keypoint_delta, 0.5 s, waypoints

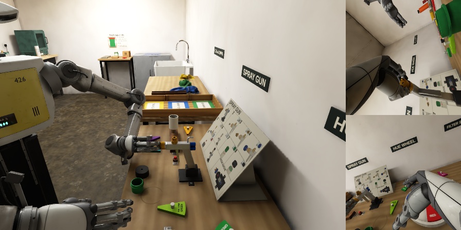R -167 396 361, 34 53 77, 94 -13 -32, 104, tips 9 -10 133, 25 112 135, 7 113 135, -11 113 131. L -64 437 686, 100 -4 3, 0 53 85, 18, tips 16 -32 134, 25 -66 134, 7 -67 133, -11 -46 60. Base. Camera 596, 0 40 92, 100 1 0

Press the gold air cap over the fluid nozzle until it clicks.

R502501501500500499500500499t500500500i500500500m500500500r500500500 L500500499500503505501497496t499504500i500496500m500495501r500500500 B500500500
